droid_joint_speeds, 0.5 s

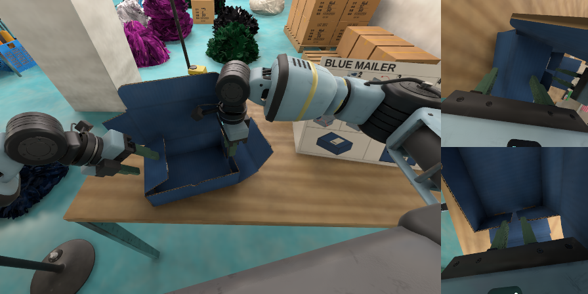R joints 114 30 -85 98 85 -93 -27, 519 -118 79, 0 0 -100, 100 7 0, 27. L joints 99 50 -71 115 84 -62 67, 505 122 95, 20 -55 -81, 6 -82 57, 68. Torso joints 356. Base. Head -13 50. Camera 204 -17 472, 63 -15 -76, -23 -97 0

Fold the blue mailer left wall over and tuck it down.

[0.00, 0.00, 0.00, 0.00, -0.01, 0.00, 0.00, 0.72, -0.06, 0.02, -0.01, 0.00, -0.04, 0.07, -0.02, 0.52, 0.000, 0.000, 0.000, 0.000, 0.00, 0.00]
